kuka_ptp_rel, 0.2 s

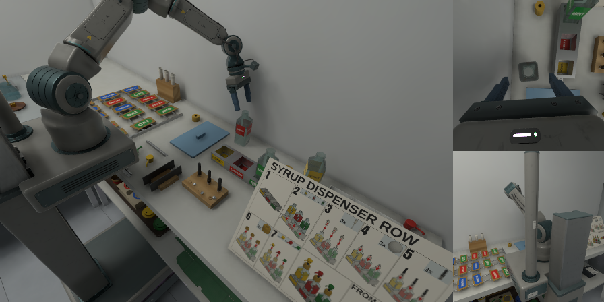R joints -20 54 -54 91 32 45 44, 618 -207 201, 5 -34 -94, -99 -16 0, 86. Torso joints 602. Base. Camera -74 -706 648, 59 49 -64, 67 -74 6

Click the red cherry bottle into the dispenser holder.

PTP_REL {A1 1.57, A2 1.36, A3 1.25, A4 -0.62, A5 0.71, A6 -1.17, A7 -0.55}
